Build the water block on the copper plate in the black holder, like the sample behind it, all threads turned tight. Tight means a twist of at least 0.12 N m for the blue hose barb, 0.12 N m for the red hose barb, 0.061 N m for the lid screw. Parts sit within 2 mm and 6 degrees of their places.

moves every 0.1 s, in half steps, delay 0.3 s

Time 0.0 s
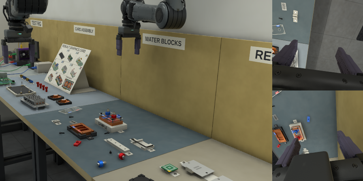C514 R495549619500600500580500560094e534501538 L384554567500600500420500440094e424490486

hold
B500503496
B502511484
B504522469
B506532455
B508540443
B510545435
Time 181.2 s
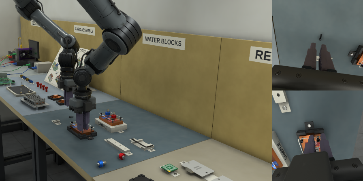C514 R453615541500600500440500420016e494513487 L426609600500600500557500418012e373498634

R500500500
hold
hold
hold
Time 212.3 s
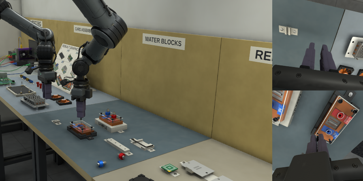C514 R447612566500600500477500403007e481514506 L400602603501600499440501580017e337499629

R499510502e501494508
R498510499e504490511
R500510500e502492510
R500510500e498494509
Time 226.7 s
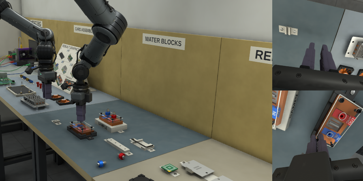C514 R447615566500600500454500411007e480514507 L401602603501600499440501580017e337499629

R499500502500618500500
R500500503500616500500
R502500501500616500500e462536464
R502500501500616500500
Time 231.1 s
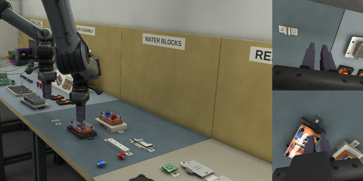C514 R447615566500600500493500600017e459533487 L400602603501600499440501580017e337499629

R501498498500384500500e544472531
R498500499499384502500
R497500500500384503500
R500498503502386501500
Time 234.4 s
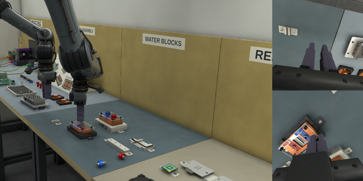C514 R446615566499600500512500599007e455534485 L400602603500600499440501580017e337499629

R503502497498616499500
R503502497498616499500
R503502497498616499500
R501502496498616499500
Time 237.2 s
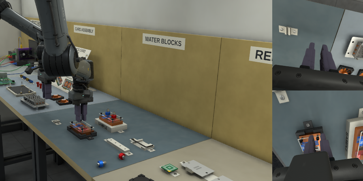C514 R447615566500600500565500576016e449536482 L400602603501600499440501580017e337499629

R500500500500384503500e543484527
R500500500499386502500
R499500502500384500500
R502500501500384500500
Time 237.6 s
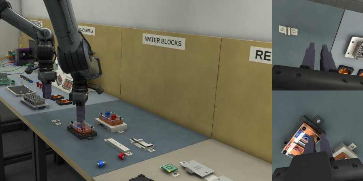C514 R447615566500600500482500598016e459532487 L401602603501600499440501580017e337499629

R501500498499384502500
R498498499500386503500e539472532
R499498502500386503500
R500500500500384500500
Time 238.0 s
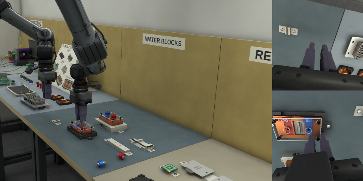C514 R447615566500600500412501548016e469526495 L400602603501600499440501580017e337499629

R500500503500384500500
R500500500500384503500
R500498500500384503484e522468527
R500498500500384500500
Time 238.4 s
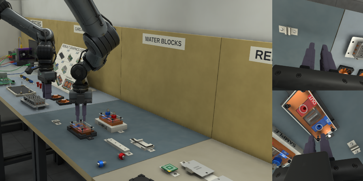C514 R447615566500600500407500463016e477519503 L400602603501600499440501580017e337499629

R497500500500392500500
R499500502500432500500
R502500501500476500500
hold
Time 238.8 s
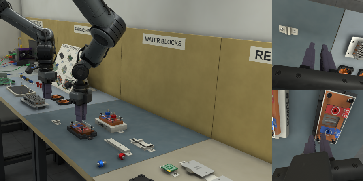C514 R447615566500600500467500405016e481511509 L400602603501600499440501580017e337499629

hold
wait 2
R500500500500548500500
R500500500500598500500
R500500500500614500500e482538463
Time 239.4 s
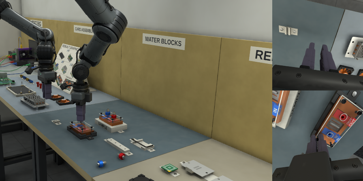C514 R447615566500600500478500403007e481510510 L400602603501600499440501580017e337499629

R500500500500616500500
R500500500500616500500
R500500500500614500500
R500500500500614500500
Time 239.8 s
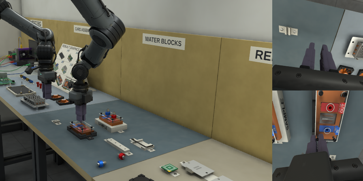C514 R447615566500600500421500439007e478518504 L400602603501600499440501580017e337499629

R500500500500616500500e464534465
R502500501500616500500
R502500501500614500500
R502500501500614500500e452530463
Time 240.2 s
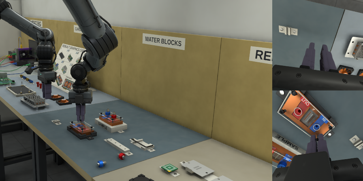C514 R447615566500600500402500521007e471525497 L400602603501600499440501580017e337499629

R503500500500616500500
R503500500500616500500
R503500500498614499500
R503500500498614499500
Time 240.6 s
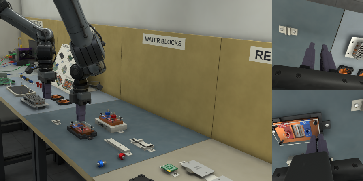C514 R447615566499600500454500589007e461531489 L400602603501600499440501580017e337499629

R501500498498614499500
R500500500498614499500
R500500500500616500500
R500500500500616500500
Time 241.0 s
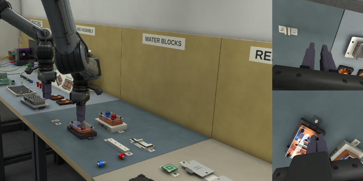C514 R447615566499600500539500592006e451535483 L400602603501600499440501580017e337499629

R500500500498614499500
R499500502498614499500
R500500503500616500500
R502500501500616500500
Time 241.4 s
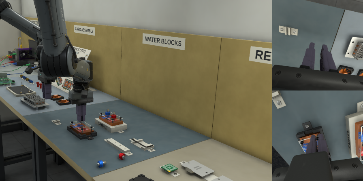C514 R447615566500600500596501529007e443536479 L400602603501600499440501580017e337499629

R502500501500614500500
R503500500500614500500
R501500498500608500500
R501500498500568500500
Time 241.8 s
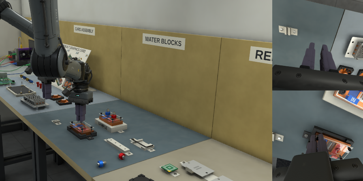C514 R447615566500600499584500446007e437537480 L400602603500600499440501580017e337499629

hold
R501500498498502499500
hold
hold
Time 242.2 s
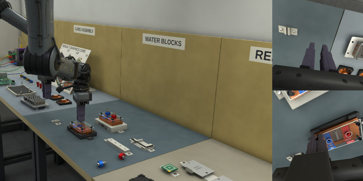C514 R447615566499600500536500407006e433536482 L400602603501600499440501580017e337499629

R501500498500498500510 L512496484
L525494466
R501492498 L535492454
R503482497500494500500 L537490452
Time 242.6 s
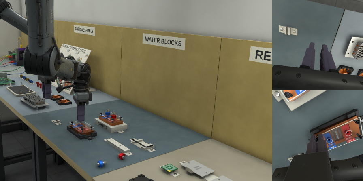C514 R447615566499600499535500406006e433536482 L400602603500600499440501580017e338500629

R511466488500478500500 L530490460
R518460473500458500518 L519494472
R535472448500442500500 L510498485
R550488425500434500500
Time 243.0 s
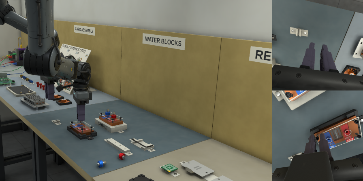C514 R447613566499600500538500408016e434537479 L408600593501600499440501580017e344507626

R560498411500432500500
R561502410500432500500
R561504410500434500500
R562504408500434500500
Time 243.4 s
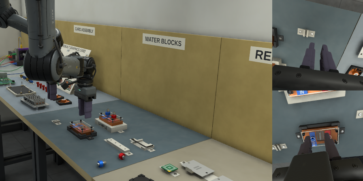C514 R456607553500600500574500433034e437538464 L410599590501600499440501580017e346508625

R562504408500432500500
R561504410500432500500
R561504410500434500500
R561504410500434500500
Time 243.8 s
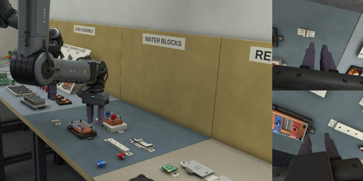C514 R470608533500600500598500478034e432536451 L410599590501600499440501580017e346508625

R558504416500436500500
R554502420500440500500
R544502435500452500500
R532502451498464499500
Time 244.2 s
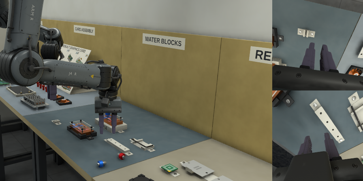C514 R483609513500600500596500528034e427535447 L410599590501600499440501580017e346508625

R521502470498476499500
R513500482499488502500
R505500494499496502500
hold
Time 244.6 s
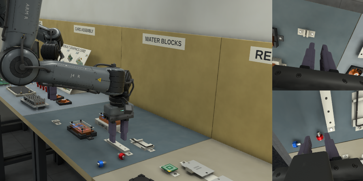C514 R492609500500600500581500558034e427535447 L410599590501600499440501580017e346508625

hold
hold
R508520491501498498500 L513494482
R516540482501496498500 L529490461
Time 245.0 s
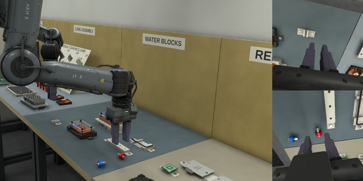C514 R493609499499600499579501561034e428535448 L410599590501600499440501580017e346508625

R517546478500496500500e530498475 L547488437e561536479
R512544486500496500500 L552486429e588530484
R504540495 L552484431e601516491
R503532497500500500466 L547486437e599506491
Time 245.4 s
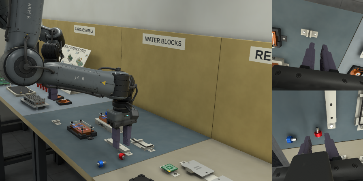C514 R495615496500600500578500563034e433535443 L414598585501600499440501580017e353513623

R500518500500500500500 L535490451e579498495
L522492469e557494499
L509496487e528494501
R498500499
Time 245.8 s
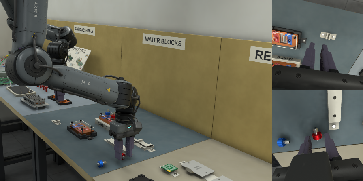C514 R496623495500600499577501564034e437534440 L425595570501600499440501580017e374515621

L500500500
hold
hold
hold
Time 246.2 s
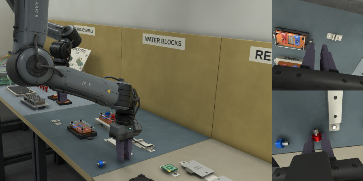C514 R496623495500600500577500564021e437534440 L426594567501600499440501580017e377514621

R500480503502500501500
R499456504506498502500
R494438510514498505500
R481432518525498508500
R454444540530496511500
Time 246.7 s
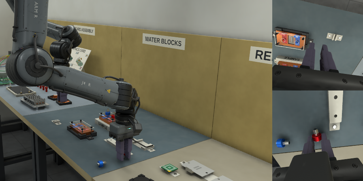C514 R496620495499600501577500564021e434535442 L427594567501600499440501580017e377514621

R430464561533496511500 L500500500498500499504
R422478573532496509500e453490544 L504498490494502492500
R420488576532496509500e468490488 L510498477487504481500
R418494577532496509500e473490455 L516496461481506470500
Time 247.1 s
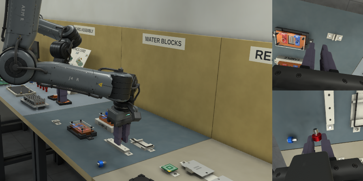C514 R489607502493598520576492565021e419536463 L427594567501600499440501580017e377514621

R416494578533496511500e474490448 L518494455475508462500
R416492578533496511500e473488455 L521492452473508458500
R417492579533498508500e470486471 L524490452473508455500
R421494574532498506500e461484493 L525494453474508453500
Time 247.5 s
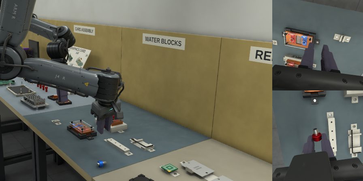C514 R472604518486590542575482564021e412533457 L429594561517598488444519581021e363512624

R424494571530498508500e464486508 L526498459476508452500
R436494561526498507500e481490494 L523506467477506456500
R452496546519498503500e492494488 L523512477482504463500
R471498527511500502500 L519514482488502474500
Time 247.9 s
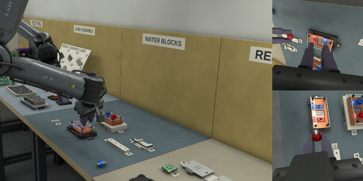C514 R454603534480576561575472560021e404530455 L435592551545584469460550577021e348510624

R483498517509500502500 L515514486493502486500
R492498509 L514514491
L514512491498500499478
L508508494
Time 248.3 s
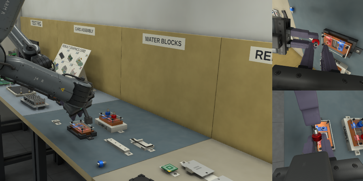C514 R444602543477567570575467557021e403529453 L439595546561567459476566571021e346513620

hold
hold
hold
hold
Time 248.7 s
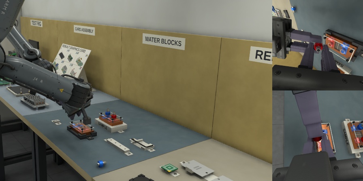C514 R444602544477566571575466557021e403529454 L441597545562566458477567571021e348515619

hold
hold
L500498500
R500502500500500500514
